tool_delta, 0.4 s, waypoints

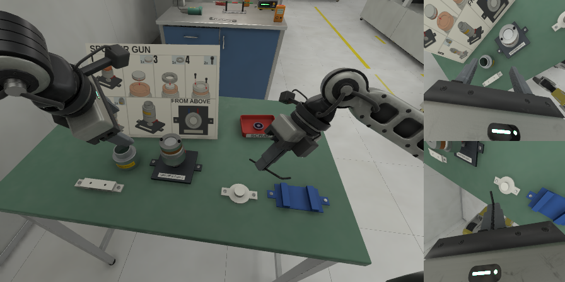R 115 355 260, -50 85 -14, 77 52 37, 3. L -188 265 292, 6 88 48, 49 40 -78, 70. Base. Head -12 47. Camera 499, 0 73 68, 100 0 0

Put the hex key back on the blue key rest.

R459565504484502431497 L445471576499494416500 B500500500
